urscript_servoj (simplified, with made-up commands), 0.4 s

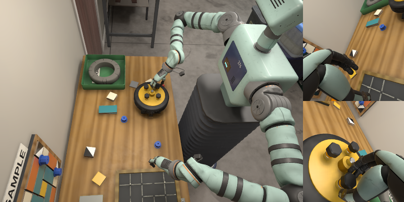R joints 46 55 -71 129 49 -79 86, 361 -116 1005, 0 -1 -100, 90 44 -1, 33, tips 13 17 104, 20 62 105, 6 62 105. L joints 10 89 -18 113 106 -53 3, 399 375 1103, 0 0 -100, -83 56 1, 47, tips 13 -9 105, 20 -69 106, 6 -69 105. Torso joints 408. Base. Camera 522 587 1898, -11 -55 -83, -99 6 9
right: servoj([0.7984, 0.9644, -1.2332, 2.2597, 0.8502, -1.3812, 1.5004])
right: rq_move(152)
right: set_thumb([0.013, 0.017, 0.104])
right: set_index([0.020, 0.062, 0.105])
right: set_middle([0.006, 0.062, 0.105])
left: servoj([0.1665, 1.5609, -0.3095, 1.9772, 1.8585, -0.9260, 0.0556])
left: rq_move(107)
left: set_thumb([0.013, -0.009, 0.105])
left: set_index([0.020, -0.069, 0.106])
left: set_middle([0.006, -0.069, 0.105])
set_torso([0.408])
set_base([0.000, 0.000, 0.0000])

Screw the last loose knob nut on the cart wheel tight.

right: servoj([1.1107, 1.0957, -1.5210, 2.0608, 1.4224, -0.6319, 0.1351])
right: set_thumb([0.013, 0.016, 0.104])
right: set_index([0.020, 0.061, 0.105])
left: servoj([0.1675, 1.5628, -0.3085, 1.9770, 1.8611, -0.9274, 0.0561])
left: rq_move(106)
left: set_thumb([0.013, -0.010, 0.105])
left: set_index([0.020, -0.068, 0.106])
left: set_middle([0.005, -0.068, 0.105])
set_torso([0.407])
